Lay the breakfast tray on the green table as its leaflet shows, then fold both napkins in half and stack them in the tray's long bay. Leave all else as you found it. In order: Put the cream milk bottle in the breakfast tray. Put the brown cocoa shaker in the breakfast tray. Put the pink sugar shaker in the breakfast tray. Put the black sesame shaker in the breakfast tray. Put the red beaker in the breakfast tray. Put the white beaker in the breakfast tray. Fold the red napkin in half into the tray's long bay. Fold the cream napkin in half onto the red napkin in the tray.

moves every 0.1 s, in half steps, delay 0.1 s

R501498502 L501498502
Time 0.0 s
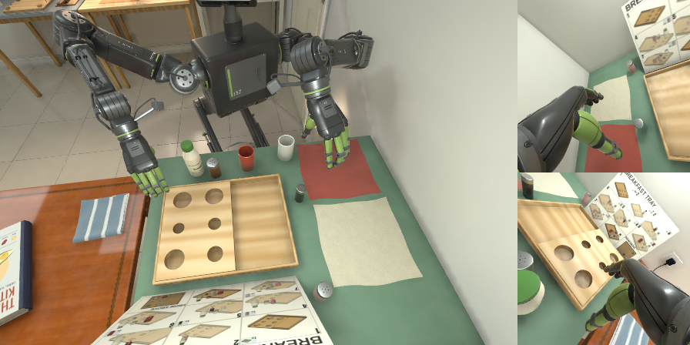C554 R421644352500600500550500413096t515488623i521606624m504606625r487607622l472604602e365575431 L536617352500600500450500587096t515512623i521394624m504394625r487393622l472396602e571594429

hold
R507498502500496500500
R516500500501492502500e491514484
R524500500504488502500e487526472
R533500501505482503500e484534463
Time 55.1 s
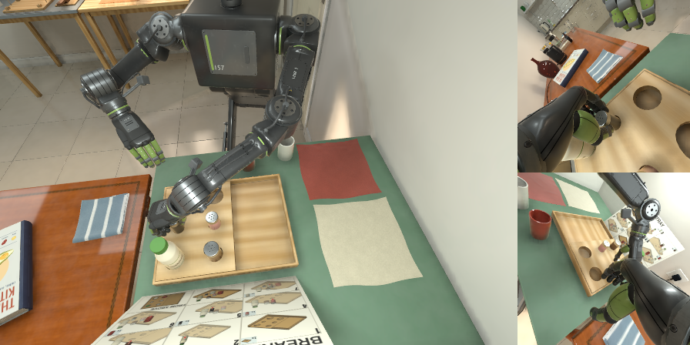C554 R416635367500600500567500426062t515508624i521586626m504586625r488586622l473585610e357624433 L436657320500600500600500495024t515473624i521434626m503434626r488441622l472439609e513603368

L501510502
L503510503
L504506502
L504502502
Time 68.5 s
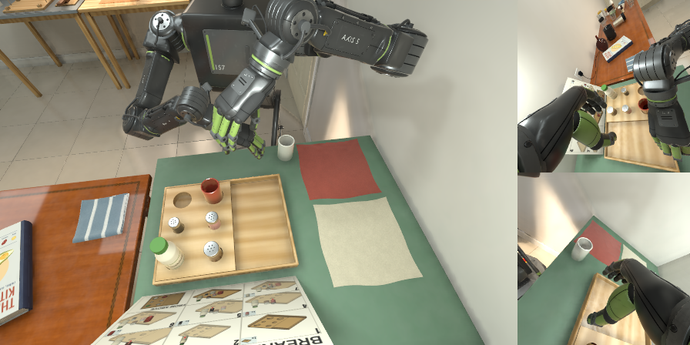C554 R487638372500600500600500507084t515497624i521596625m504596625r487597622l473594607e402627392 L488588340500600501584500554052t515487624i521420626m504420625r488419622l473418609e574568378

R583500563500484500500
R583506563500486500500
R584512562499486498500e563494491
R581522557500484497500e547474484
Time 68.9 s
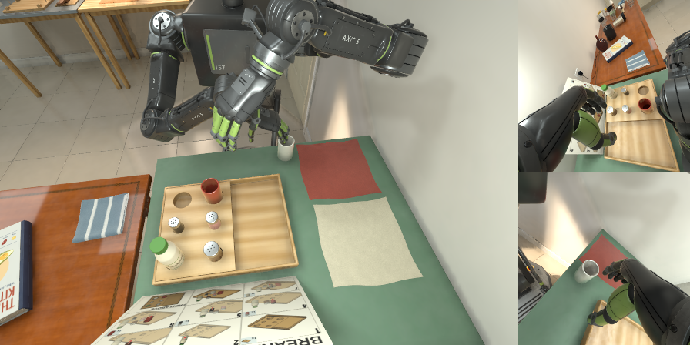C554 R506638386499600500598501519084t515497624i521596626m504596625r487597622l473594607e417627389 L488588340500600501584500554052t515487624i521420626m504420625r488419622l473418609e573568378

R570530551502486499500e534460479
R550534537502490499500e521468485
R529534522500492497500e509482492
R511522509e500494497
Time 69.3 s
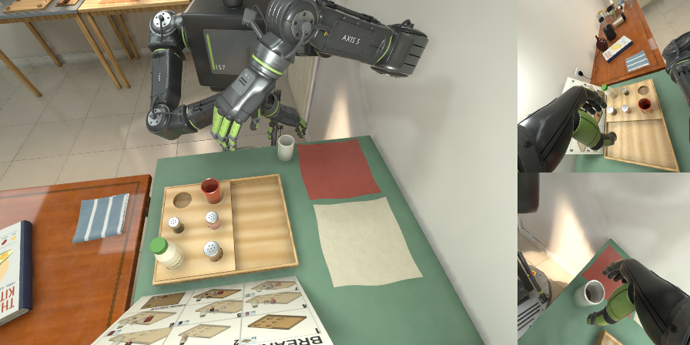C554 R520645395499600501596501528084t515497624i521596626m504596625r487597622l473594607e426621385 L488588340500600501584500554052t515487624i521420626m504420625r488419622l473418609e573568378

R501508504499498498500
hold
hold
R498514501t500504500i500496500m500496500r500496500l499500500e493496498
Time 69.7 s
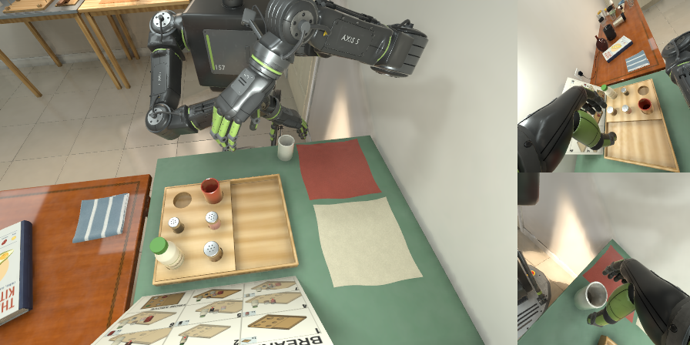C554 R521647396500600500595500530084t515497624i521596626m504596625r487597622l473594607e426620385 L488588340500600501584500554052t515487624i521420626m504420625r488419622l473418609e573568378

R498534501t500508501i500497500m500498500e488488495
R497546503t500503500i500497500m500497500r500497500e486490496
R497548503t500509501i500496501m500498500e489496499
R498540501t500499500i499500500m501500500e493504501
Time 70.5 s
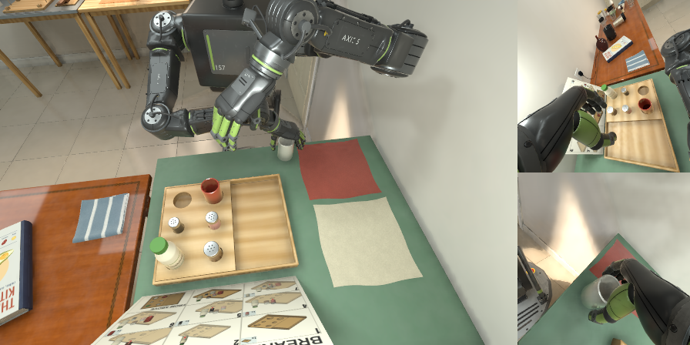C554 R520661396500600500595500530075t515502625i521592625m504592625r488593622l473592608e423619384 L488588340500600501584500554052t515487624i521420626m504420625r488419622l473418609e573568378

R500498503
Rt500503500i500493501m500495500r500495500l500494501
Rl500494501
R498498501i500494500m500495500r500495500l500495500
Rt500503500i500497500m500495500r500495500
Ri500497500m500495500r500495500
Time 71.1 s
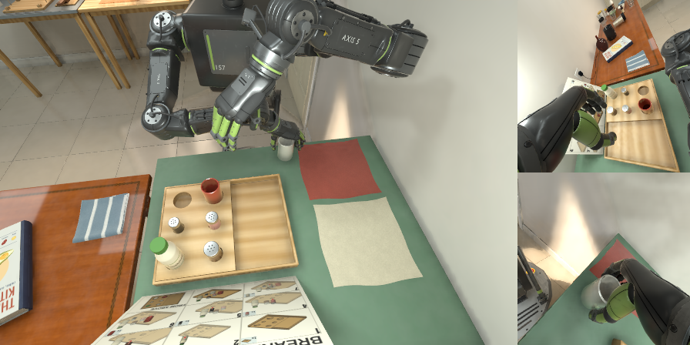C554 R521661396500600500595500530067t515505625i521586626m504588625r488588622l473584611e423619384 L488588340500600501584500554052t515487624i521420626m504420625r488419622l473418609e573568378

Rt500503500i500496500m500495500r500495500l499497499
Rt500503500i500496500m500495500r500495500l500495500
Rt500503500i500496500m500498500r500495500l500494500
Rt500503500i500495500m500501500r500495500l500494500
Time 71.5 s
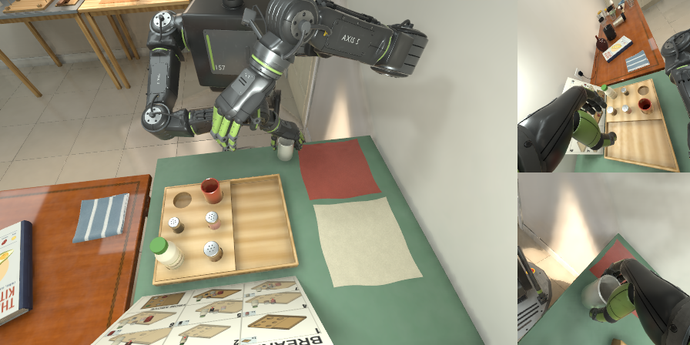C554 R521661396500600500595500530059t515508625i521582626m504582625r488582622l473582609e423619384 L488588340500600501584500554052t515487624i521420626m504420625r488419622l473418609e573568378

Rt500503500i500499500r500495500l500494500
Rt500504500i500501500m500501500r500495500l500494500
Rt500504500r500495500l500494500
Rt500504500r500495500l500495500
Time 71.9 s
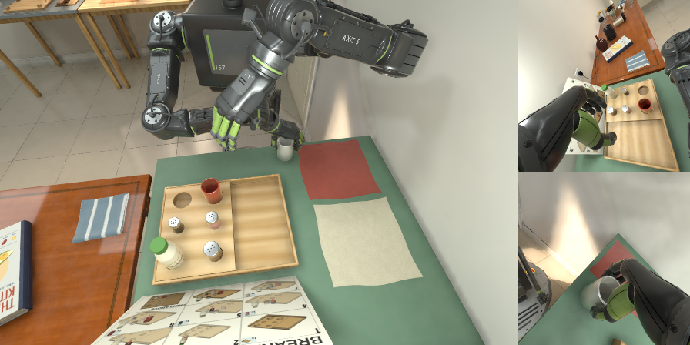C554 R521661396500600500595500530055t515511625i521581626m504583625r488576622l473574609e423619384 L488588340500600501584500554052t515487624i521420626m504420625r488419622l473418609e573568378

Rt500505500r500495500l500495500
Rt500504499i500498499m500499499r500503500l500508500
Rt500514498i500492499m500496499
Rt501523495i500487498m500493499
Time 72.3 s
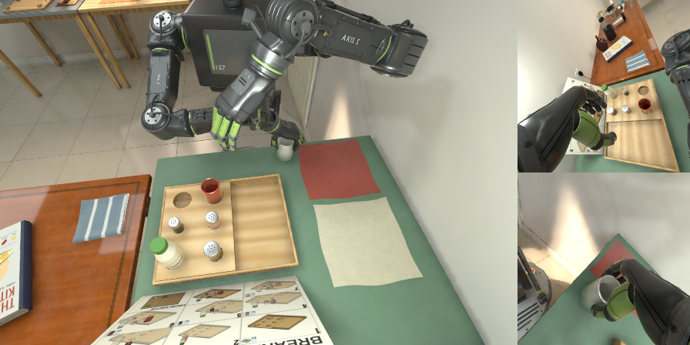C554 R521661396500600500595500530053t516514625i521581626m504583625r487573622l472570609e423619384 L488588340500600501584500554052t515487624i521420626m504420625r488419622l473418609e573568378

Rt501525495i499486498m500492499
Rt502526495i499484498m500490499r500496499l500498500
R497492503500502500500i499483498r500496499
R489470499500506500500
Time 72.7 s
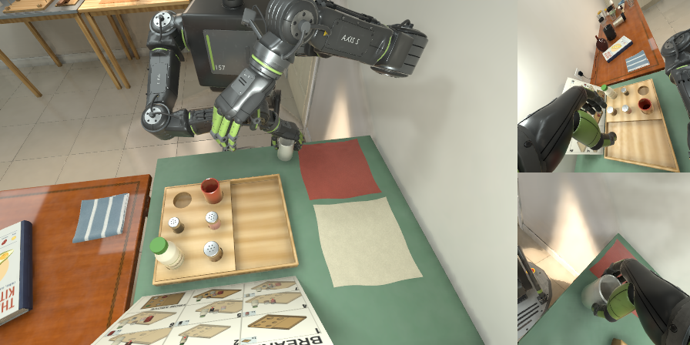C554 R520661396500600500595500530050t515517624i521581625m504582625r488576622l472578609e423619384 L488588340500600501584500554052t515487624i521420626m504420625r488419622l473418609e573568378

R475448495500510500500t501526494
R445442491500514500500
R419448485499516498500
R404458480500518500500
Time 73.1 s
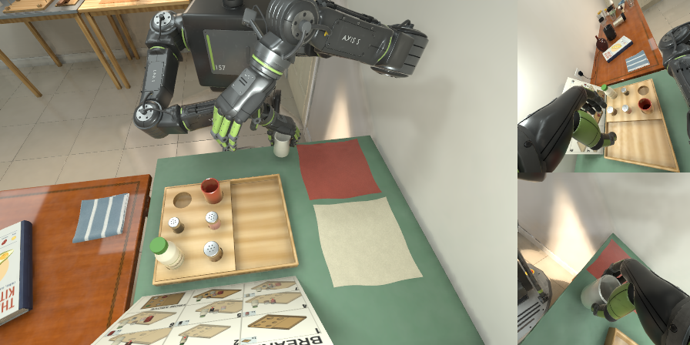C554 R515652395500600500597500523050t516516624i521580625m503581625r487574621l472576609e417616383 L489588340500600501584500554052t515487624i521420626m504420625r488419622l473418609e573568378

R401466477500518500500
R400472472500518500500
R402474468501518502500
R402476465501518502500
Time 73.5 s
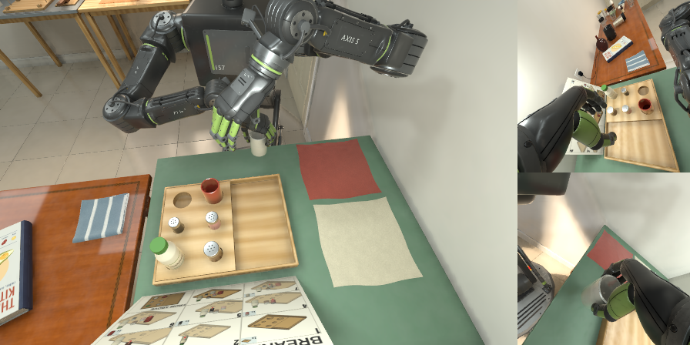C554 R493645389501600500600499509050t516516624i521580625m503581625r487574621l472576609e395612387 L488588340500600501584500554052t515487624i521420626m504420625r488419622l473418609e573568378

R402478462500518500500
R404482458500518500500e418478549
R406484454500518500500
R407486450500518500500
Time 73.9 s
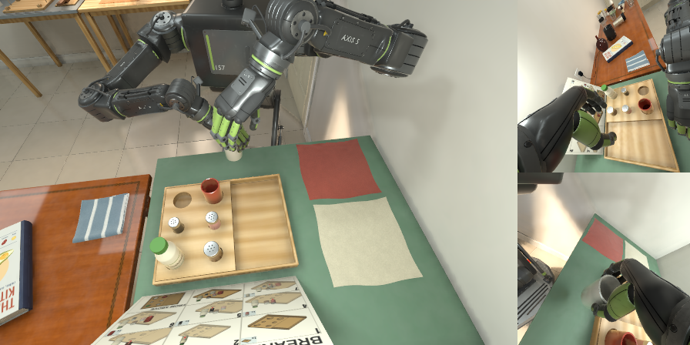C554 R472641380501600500600499495050t516516624i521580625m503581625r487574621l472576609e376608397 L488588340500600501584500554052t515487624i521420626m504420625r488419622l473418609e574568378

R409488446501518502500
R412490441501518502500
R417494437498518501500
R422500433498518501500
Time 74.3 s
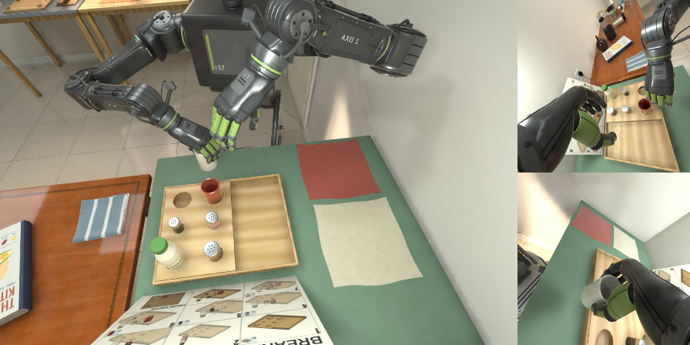C554 R452638368501600500598499482049t516516624i521580625m503581625r487574621l472576609e365605407 L488588340500600501584500554052t515487624i521420626m504420625r488419622l473418609e574568378

R426504429500518500500
R438516427500518500500
R450528429498516501500t500526494m501490498
R471538451498514501500e506508495
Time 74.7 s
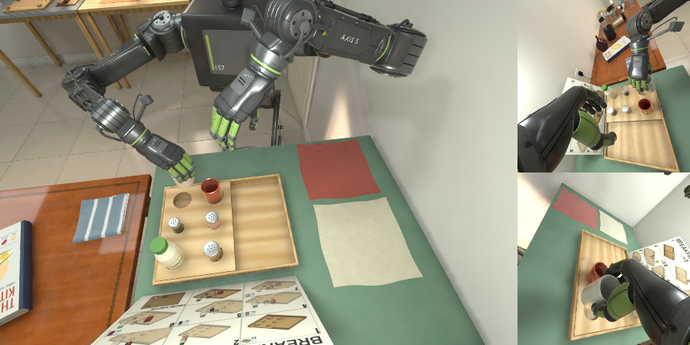C554 R436640352501600500595499468049t516516624i521580625m503581625r487574621l472576609e362605411 L488588340500600501584500554052t515487624i521420626m504420625r488419622l473418609e573568378

R489540478498510501500
R499524496498506501500
R501506502
hold
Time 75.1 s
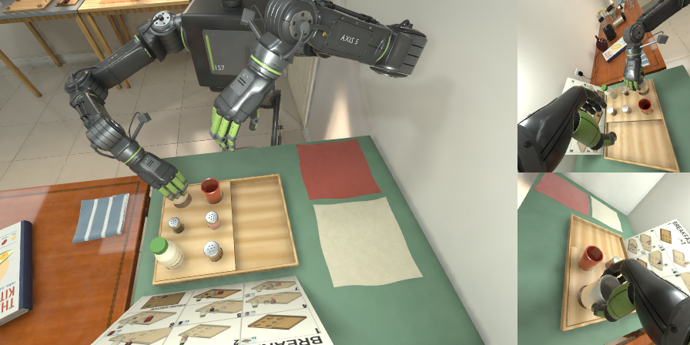C554 R432648345500600500592500461049t515516624i521580625m504581625r487574621l472576609e363607411 L488588340500600501584500554052t515487624i521420626m504420625r488419622l473418609e573568378

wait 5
R501496502
hold
hold
R501500502
R503504503
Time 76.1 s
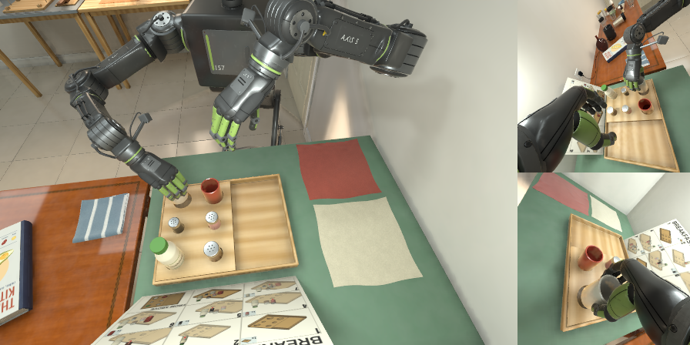C554 R432648345500600500592500461049t515516624i521580625m504581625r487574621l472576609e363608411 L488588340500600501584500554052t515487624i521420626m504420625r488419622l473418609e573568378

R504508505
R504508505
R503508503
R501508502
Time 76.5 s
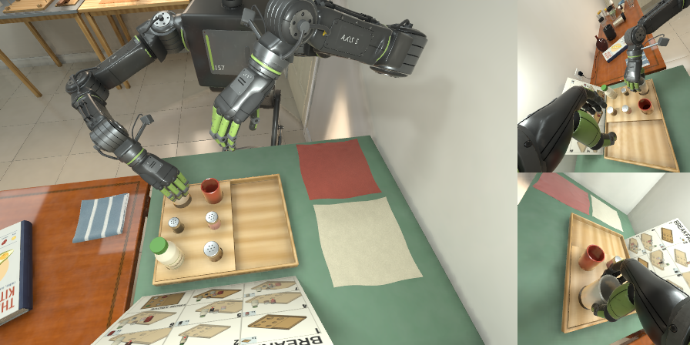C554 R433650345500600500592500461049t515516624i521580625m504581625r487574621l472576609e363608411 L488588340500600501584500554052t515487624i521420626m504420625r488419622l473418609e573568378

R501508502
R501508502
R501510502
R501510502
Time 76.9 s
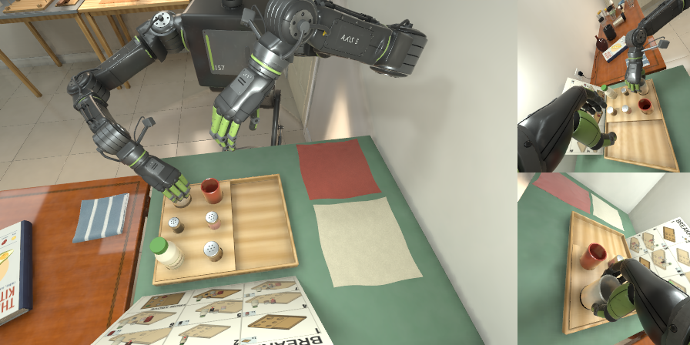C554 R433653345500600500592500461049t515516624i521580625m504581625r487574621l472576609e363609411 L488588340500600501584500554052t515487624i521420626m504420625r488419622l473418609e573568378

R501508502
R500508503
R500508503
R501508502
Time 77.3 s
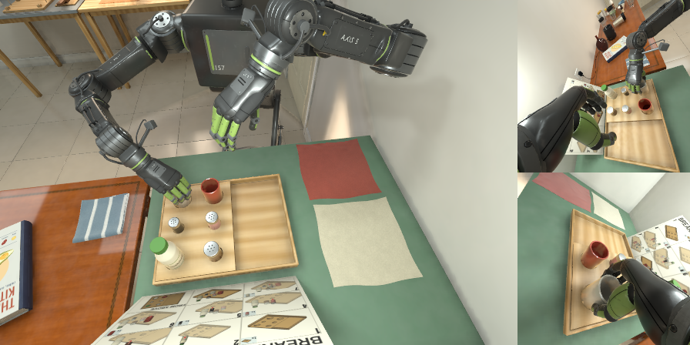C554 R433655345500600500592500461049t515516624i521580625m504581625r487574621l472576609e363611411 L488588340500600501584500554052t515487624i521420626m504420625r488419622l473418609e573568378

R501508502
R501508502
R500508503
R500508503
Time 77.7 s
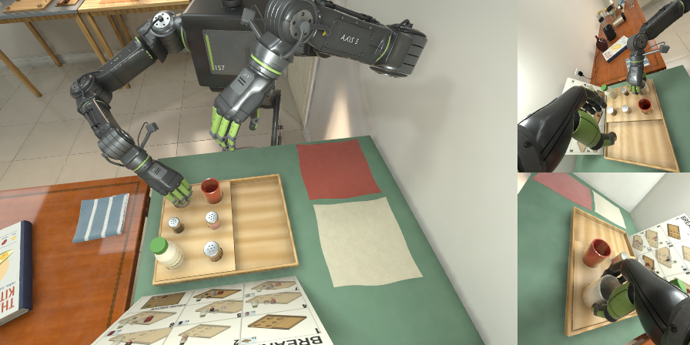C554 R433658345500600500592500461049t515516624i521580625m504581625r487574621l472576609e363612411 L488588340500600501584500554052t515487624i521420626m504420625r488419622l473418609e573568378

R498508501
R501504502
R501502502
R501498502
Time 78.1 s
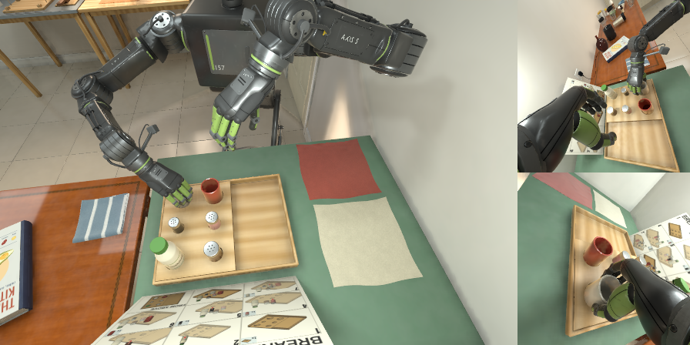C554 R433659345500600500592500461049t515516624i521580625m504581625r487574621l472576609e364612412 L488588340500600500584500554052t515487624i521420626m504420625r488419622l473418609e573568378

hold
hold
hold
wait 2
R500498503500498500500t500515498i500491499m500494499r500499500 L500514494500504500500t500511500i500489500m500489500r500490500l500493500
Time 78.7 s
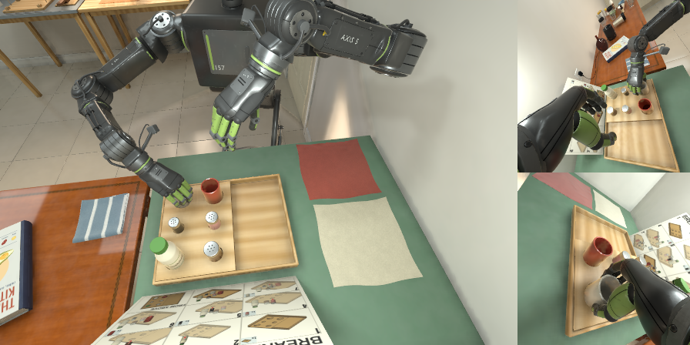C554 R433659345500600500592500461049t515516624i521580625m504581625r487574621l472576609e364612412 L488588340500600501584500554052t515487624i521420626m504420625r488419622l473418609e573568378

R500498503500494500500t500501500i500499500m500499500r500499500 L503532485500510500500t500512500i500488500m500488500r500489500l500491499
R500498500500494500500t500498500i500502500m500502500r500502500l500502500 L505548478500514500500t500510500m500490500
R500494500500496500500t500496500i500504500m500504500r500504500l500505500 L505556475500514500500l500496499
R501470502t500490500i500509500m500509500r500510501l500511500 L502560472498516501500
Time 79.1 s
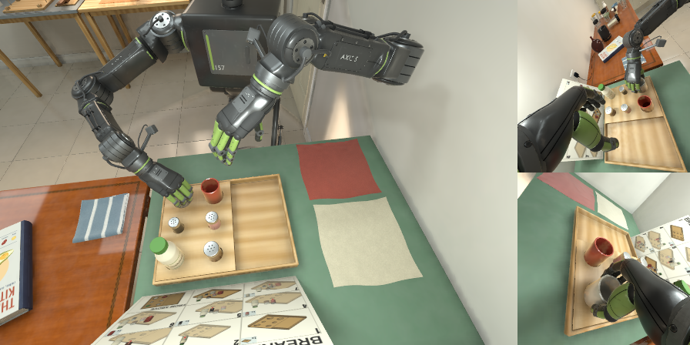C554 R433659345500600500593500464053t516514625i521582626m504583625r487575621l472577609e364612411 L489596336500600501588499547074t515498624i521408626m504408625r488409622l473409608e574572377

R507444502500502500500t500483499i500514500m500513500r500517500l500517498 L502562472498518501500l500498499
R528432505t500488500i500509500m500508500r500515500 L504564471498518501500
R555434506500504500500t500494500 L504566471500518500500e489530491
R579452506500506500500 L504566471500518500500
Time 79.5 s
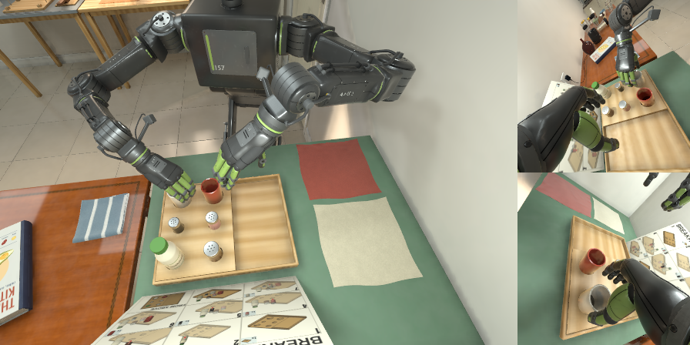C554 R437648346500600500593500463080t515499624i521594626m504594626r487592622l472595607e364609409 L489610329500600500594500535075t515498624i521408626m504408625r488408622l473409609e573581375

R594472509501506502500t500501500e543490452 L504564471498518501500
R602486508501504502500e549488450 L502564469498518501500
R603492507500504500500e555494450 L502564469497518500500
R602496508500506500500e562504452 L502566472499518498500
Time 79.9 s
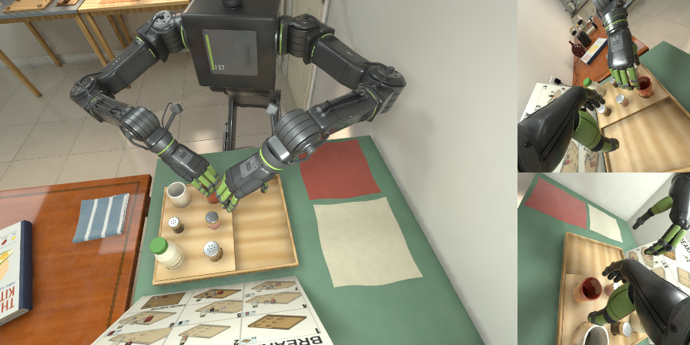C554 R458643347500600501591501460079t515500624i521594626m504594625r487593622l472595607e373606399 L490625322500600500598500521075t515498624i521408626m504408625r488408622l473410609e570587373

R600496509499506498500e567504456 L502562472500518500500
R600500509499506498500 L501562470498518501500
R602502508499506498500 L501560470498516501500
R602504508500504500500 L502554475499514498500
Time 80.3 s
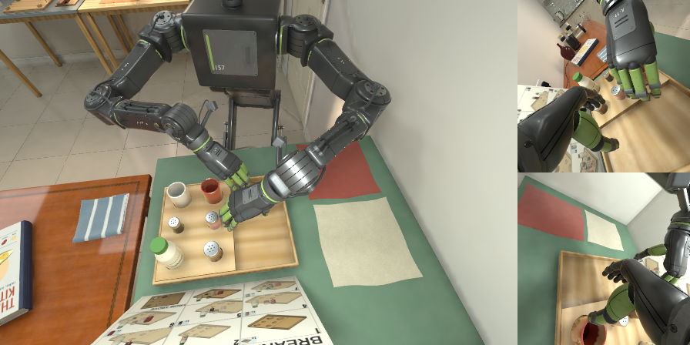C554 R480642348500600501589500455079t515500624i521594626m504594625r487593622l472595607e387607389 L490639315500600500600500507075t515498624i521408626m504408625r488408622l473410609e564595371

R599504508498504501500 L501542483499512498500
R599504508497506500500 L501522492
R597506509499506498500 L499506498498502501500
R586510508500504500500
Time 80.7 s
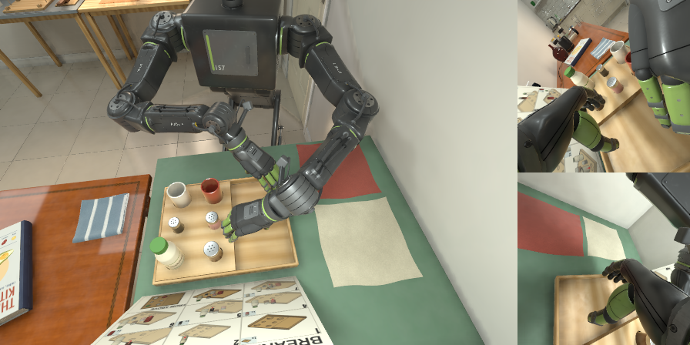C554 R502644350500600500588500452079t515500624i521594626m504594625r487593622l472595607e406607382 L491647311500600500600500500075t515498624i521408626m504408625r488408622l473410609e558600369

R570512506500504500500
R541506505
hold
L497496503
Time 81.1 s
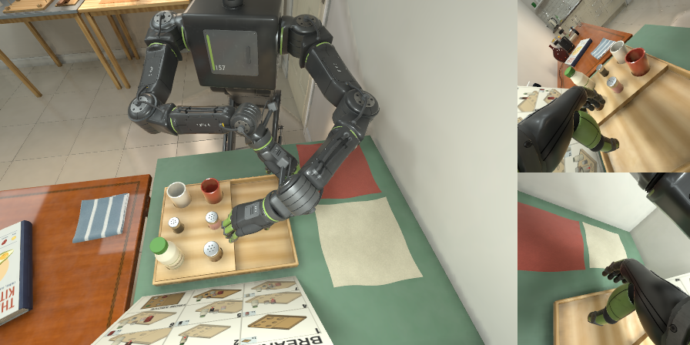C554 R515646351499600501587501450079t515500624i521594626m504594625r487593622l472595607e420608381 L491648312499600500600501500075t515498624i521408626m504408625r488408622l473410609e558600369

R497498503499500498500
hold
R498498501
B499499507
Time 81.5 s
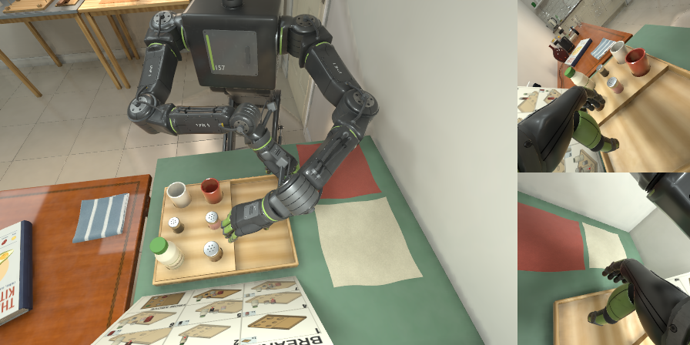C554 R515646351500600501587500450079t515500624i521594626m504594625r487593622l472595607e420608381 L490647312499600500600501500075t515498624i521408626m504408625r488408622l473410609e558600369

B497498518
B496497531
B494496543
B492495554
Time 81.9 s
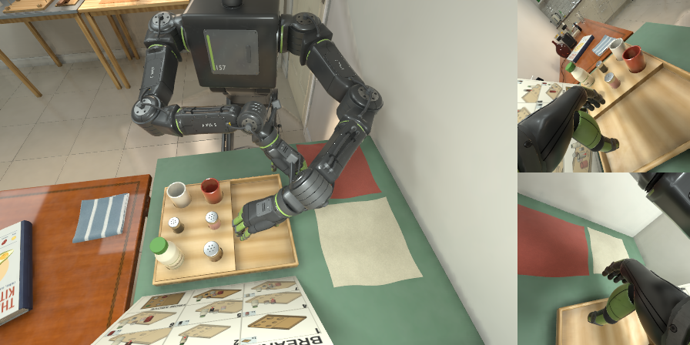C554 R521646354500600501590500456079t515500624i521594626m504594625r487593622l472595607e423608379 L500647314499600500600501507075t515498624i521408626m504408625r488408622l473410609e562600374

B491495563
B491494569
B490493574
B489492576
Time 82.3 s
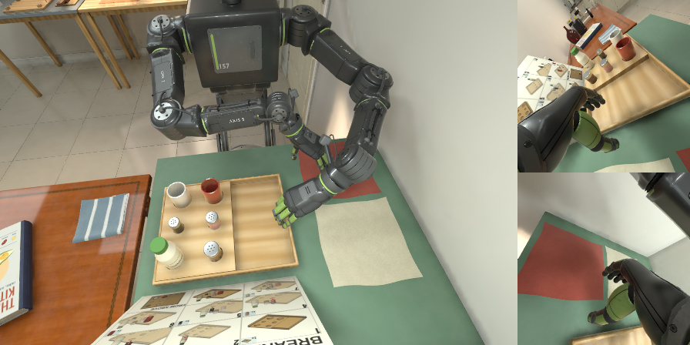C554 R539646369500600501597500474079t515500624i521594626m504594625r487593622l472595607e437608374 L526647325499600499596501526075t515498624i521408626m504408625r488408622l473410609e575600395

B489493576
B490493573
B491493568
B492494561
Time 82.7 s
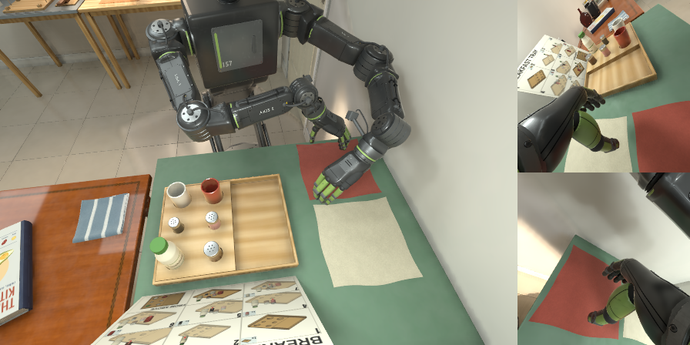C554 R555646389500600500600500497079t515500624i521594626m504594625r487593622l472595607e455608371 L552647344499600499588501547075t515498624i521408626m504408625r488408622l473410609e584600423

B493496551
B494496541
B496497529
B498499516
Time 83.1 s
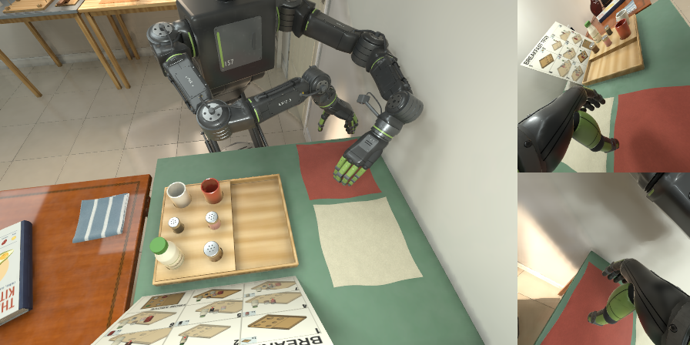C554 R563646404500600500599500511079t515500624i521594626m504594625r487593622l472595607e468608372 L567647359499600499580501560075t515498624i521408626m504408625r488408622l473410609e587600443

hold
hold
hold
hold
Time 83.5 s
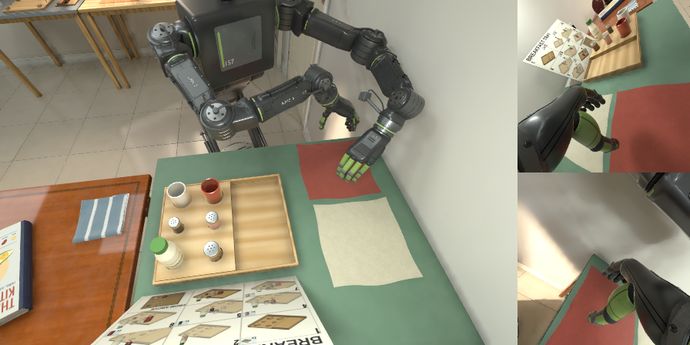C554 R564646406500600501599500513079t515500624i521594626m504594625r487593622l472595607e470608372 L568648360500600499579501561075t515498624i521408626m504408625r488408622l473410609e587600447

hold
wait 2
Lm500501500
Lt500503500i499496500m500510499r500505499l499497499
Lt500508500i497491499m500532485r500525493l501513502
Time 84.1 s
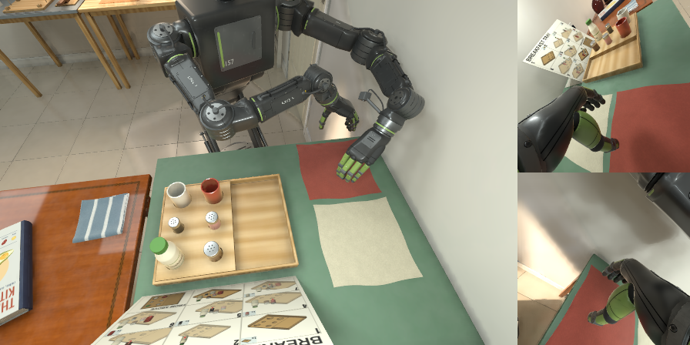C554 R564646406500600501599500513079t515500624i521594626m504594625r487593622l472595607e470608372 L568647360500600499579501561075t515498624i521408626m504408625r488408622l473410609e587600447

Lt500512499i495488498m501545461r501547471l505540492
Lt500511499i495491498m502535455r502545455l507552467
Li497495499m502516468r502525457l503536450
Lr500506473l501511461
